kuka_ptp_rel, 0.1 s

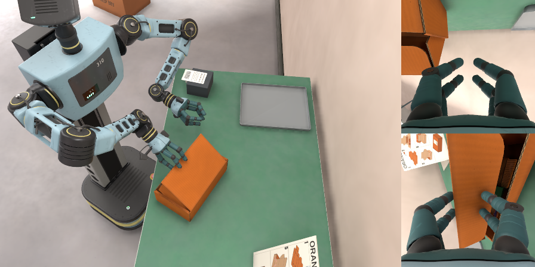R joints 105 11 -127 120 35 -78 -53, 477 -21 169, 79 1 -62, -62 -1 -79, 45, tips 18 -30 131, 19 31 131, -19 30 131, -19 -30 131. L joints 49 64 -110 133 -49 -85 24, 427 211 154, 99 4 -16, -4 100 -2, 16, tips 19 17 131, 19 -16 131, -19 -17 131, -19 16 131. Torso joints 744. Base. Camera 881 -466 1220, -32 47 -82, 84 55 0

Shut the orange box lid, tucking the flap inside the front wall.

R: PTP_REL {A1 -0.97, A2 -1.12, A3 -1.04, A4 -0.18, A5 -2.17, A6 -1.87, A7 1.89}
R: GRIP(42.6)
R: SET_middle({middle_x 0.0, middle_y 0.9, middle_z 0.0})
L: GRIP(15.8)
